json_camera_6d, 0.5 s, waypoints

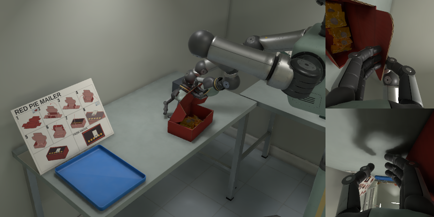R 33 29 1897, -52 85 6, 74 48 -47, 24, tips 0 -22 145, 23 20 146, 0 20 146, -23 20 147. L 161 -92 1720, -58 11 81, -43 -88 -19, 0, tips 0 15 143, 23 -5 146, 0 -3 145, -23 -1 145. Base. Camera 1051, 2 -85 -52
{"right": {"position": [0.033, 0.029, 1.897], "rotation": [0.428, 0.204, 0.880, 0.739, 0.482, -0.471], "gripper": 0.024, "thumb": [0.000, -0.022, 0.145], "index": [0.023, 0.020, 0.146], "middle": [0.000, 0.020, 0.146], "ring": [-0.023, 0.020, 0.147]}, "left": {"position": [0.161, -0.092, 1.720], "rotation": [-0.692, 0.456, -0.559, -0.428, -0.883, -0.191], "gripper": 0.000, "thumb": [0.000, 0.015, 0.143], "index": [0.023, -0.005, 0.146], "middle": [0.000, -0.003, 0.145], "ring": [-0.023, -0.001, 0.145]}, "base": [0.000, 0.000, 0.000]}

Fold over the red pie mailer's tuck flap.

{"right": {"position": [0.033, 0.030, 1.897], "rotation": [0.418, 0.200, 0.886, 0.748, 0.477, -0.461], "gripper": 0.024, "thumb": [0.000, -0.022, 0.145], "index": [0.023, 0.020, 0.146], "middle": [0.000, 0.020, 0.146], "ring": [-0.023, 0.021, 0.147]}, "left": {"position": [0.162, -0.089, 1.719], "rotation": [-0.697, 0.448, -0.560, -0.390, -0.892, -0.229], "gripper": 0.000, "thumb": [0.000, -0.004, 0.134], "index": [0.023, 0.008, 0.139], "middle": [0.000, 0.009, 0.139], "ring": [-0.023, 0.011, 0.139]}, "base": [0.001, 0.001, 0.000]}
